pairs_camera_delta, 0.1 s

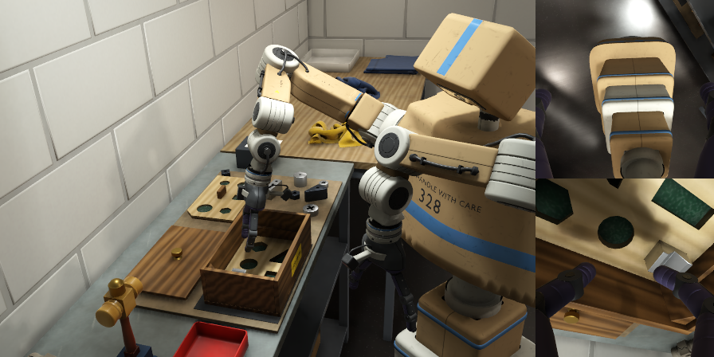R -49 144 1279, -17 92 34, 15 37 -92, 50, tips 0 -34 146, 0 33 146. L 209 229 998, 6 89 45, -56 -34 75, 126, tips 0 75 146, 0 -74 147. Camera 815, -6 -89 -45

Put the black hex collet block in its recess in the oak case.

R: position x=+18 y=-32 z=+28 rotation rx=+1.9 ry=-6.0 rz=-7.2 grip=+1 thumb thumb_x=+0 thumb_y=+0 thumb_z=+0 index index_x=+0 index_y=+0 index_z=+0 | L: position x=+0 y=+0 z=+0
